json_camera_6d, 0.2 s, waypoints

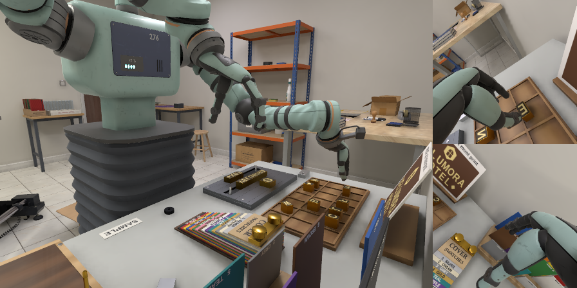R 32 -40 416, 0 98 22, 76 14 -63, 81, tips 13 -10 103, 18 89 104, 3 90 105. L 360 85 684, 19 98 8, -58 18 -79, 17, tips 13 -18 104, 13 -61 105, 5 -36 62. Base. Camera 303, 0 -98 -22
{"right": {"position": [0.032, -0.040, 0.416], "rotation": [0.651, -0.169, 0.740, 0.759, 0.142, -0.635], "gripper": 0.081, "thumb": [0.013, -0.010, 0.103], "index": [0.018, 0.089, 0.104], "middle": [0.003, 0.090, 0.105]}, "left": {"position": [0.360, 0.085, 0.684], "rotation": [0.791, -0.102, -0.604, -0.582, 0.181, -0.793], "gripper": 0.017, "thumb": [0.013, -0.018, 0.104], "index": [0.013, -0.061, 0.105], "middle": [0.005, -0.036, 0.062]}, "base": [0.000, 0.000, 0.000]}

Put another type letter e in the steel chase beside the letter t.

{"right": {"position": [0.032, -0.040, 0.416], "rotation": [0.651, -0.169, 0.740, 0.759, 0.142, -0.635], "gripper": 0.081, "thumb": [0.013, -0.010, 0.103], "index": [0.018, 0.089, 0.104], "middle": [0.003, 0.090, 0.105]}, "left": {"position": [0.368, 0.119, 0.688], "rotation": [0.790, -0.101, -0.605, -0.583, 0.182, -0.792], "gripper": 0.018, "thumb": [0.013, -0.019, 0.104], "index": [0.013, -0.060, 0.105], "middle": [0.006, -0.036, 0.062]}, "base": [0.001, 0.000, 0.000]}
